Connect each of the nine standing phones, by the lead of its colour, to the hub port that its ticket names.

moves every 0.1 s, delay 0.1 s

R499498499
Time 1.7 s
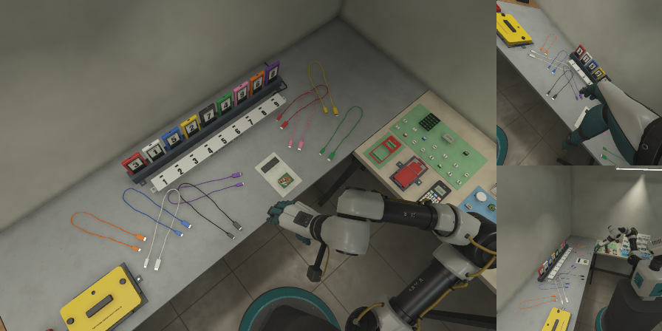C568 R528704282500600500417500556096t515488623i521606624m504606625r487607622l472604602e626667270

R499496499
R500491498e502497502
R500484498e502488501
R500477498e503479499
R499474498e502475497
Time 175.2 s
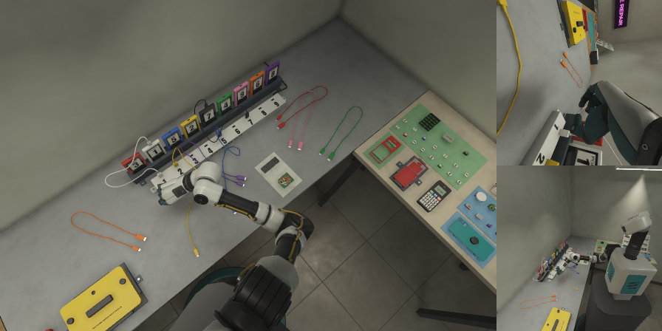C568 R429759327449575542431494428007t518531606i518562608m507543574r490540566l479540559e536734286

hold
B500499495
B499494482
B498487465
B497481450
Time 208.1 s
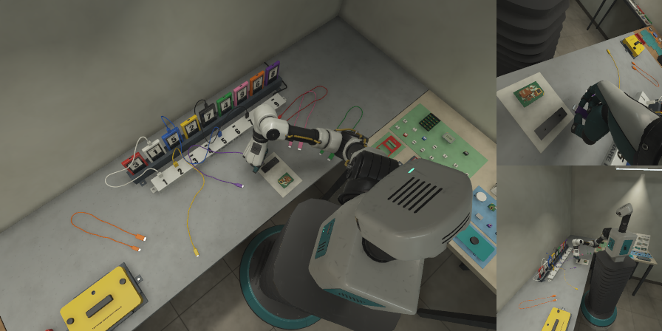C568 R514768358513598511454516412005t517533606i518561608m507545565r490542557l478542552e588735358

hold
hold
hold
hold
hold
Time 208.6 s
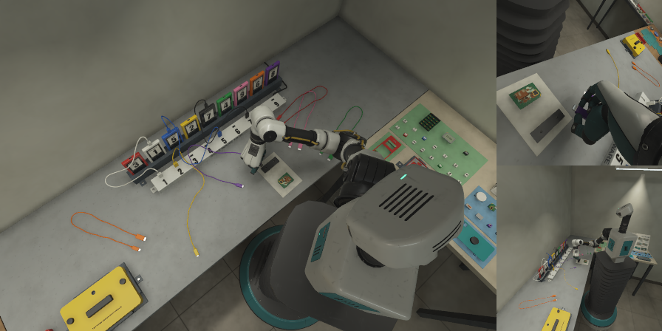C568 R511769357514598512455517412005t517533606i518561608m507545565r490542557l478542552e588734358

hold
hold
hold
hold
R489497493499507501500
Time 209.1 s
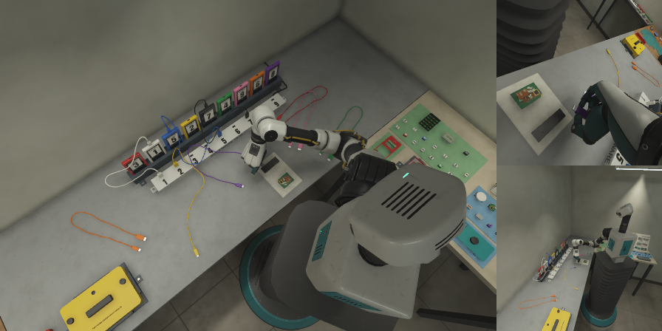C568 R512768357514598512455517412005t517533606i518561608m507545565r490542557l478542552e588734358

R477496486498514502500t501503498i500498499
R466496477495521501500
R464501472493525499500
R483519472491523496500
R509537475491517494500t501503499i500496499
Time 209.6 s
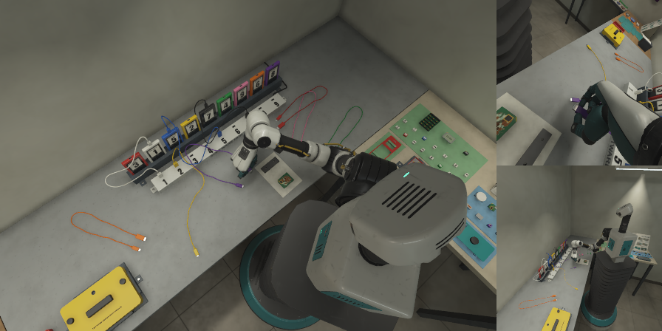C568 R500768349515599501432511427005t518533606i518562608m507545565r490542557l478542552e578744345

R527542477491511496500t501504498i501496498r500501500
R531535477492506500500t501503499i500497499
R526523479494503502500
R518513482495502502500
R508505489
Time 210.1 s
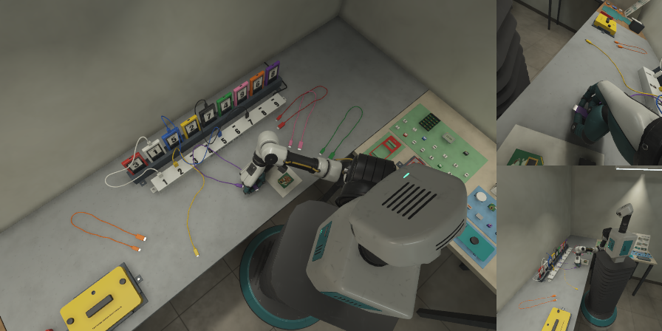C568 R510786336518597483420504440005t518533606i518562608m507545565r490543557l478542552e593746335

R501501496499500501500
hold
hold
R500499499
Rt500501499i500498499
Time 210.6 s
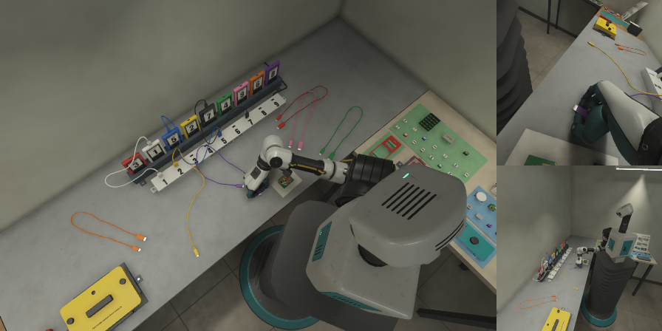C568 R512787333516597480419501441005t518533606i518562608m507545565r490543557l478542552e597745334

Rt499500500i500499500
Rt500498500i500502500
Rt500495500i499504500
Rt500491500i499509499m500499502r500500502l500500501
Ri499507499m500499505r500498504l501498503
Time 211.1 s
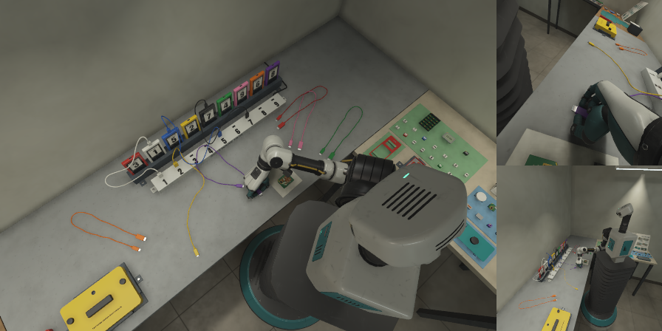C568 R512787333516597480419501441010t518530606i517564608m507545565r490543557l478542552e597745334

Rt499496501m500499507r500499504l500499502
Ri500501500m500500506r500498506l501498504
Ri500499500m499500504l501498503
Rm499500503l501499503
R499497499r500500502l500500502
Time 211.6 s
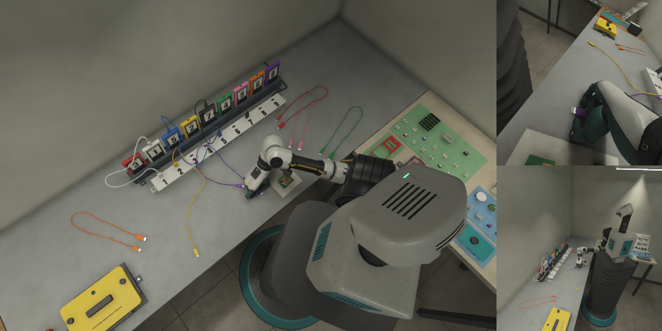C568 R512787333516597480419501441018t517524607i517570608m506543573r490540565l479539557e597745334

R499495499m500500501
R499489500l500500501
R499483500l500500501
R499478499
R499476498
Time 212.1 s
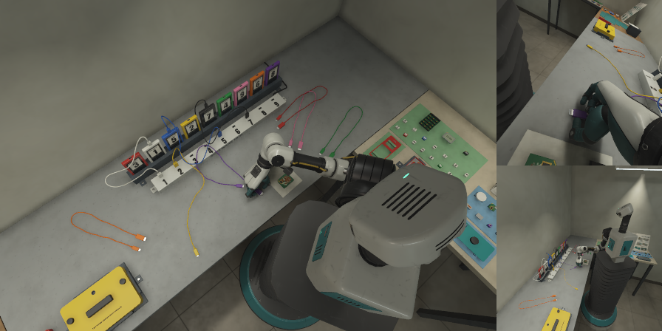C568 R512781333516597480419501441017t517524607i517569608m506543574r490540566l478539559e598743338

R500480499
hold
R499497499
hold
hold
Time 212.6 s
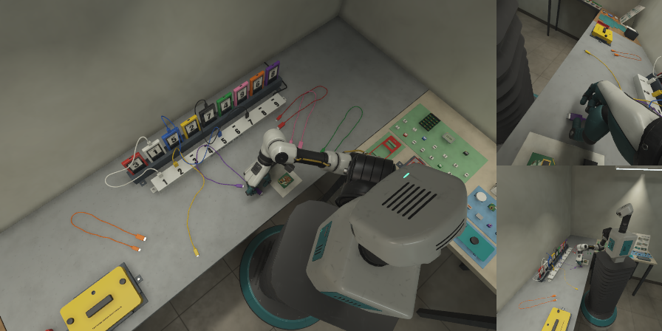C568 R512776333516597480419501441017t517524607i517569608m506543574r490540566l478539559e599741342

hold
hold
hold
R499499500
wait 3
R496489502497499497500t500501500
R492481506493499494500
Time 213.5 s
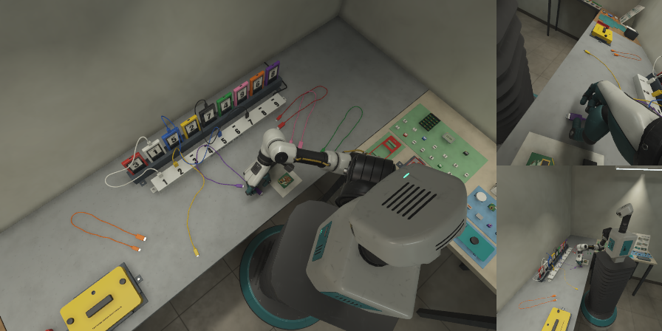C568 R512776334516597480419501441017t517524607i517569608m506543574r490540566l478539559e598741342

R483491514486501490500
R478508519481503487500
R483518514485503490500
R492520504492501496500
R499513498
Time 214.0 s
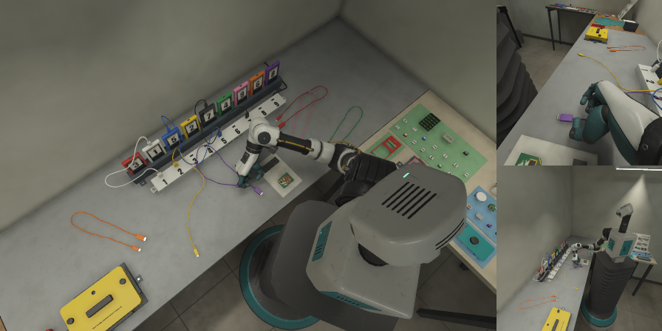C568 R505776339530586458418501442016t517525607i517569608m506543574r490540566l478539559e584741349

R501503498
hold
hold
hold
R503504497
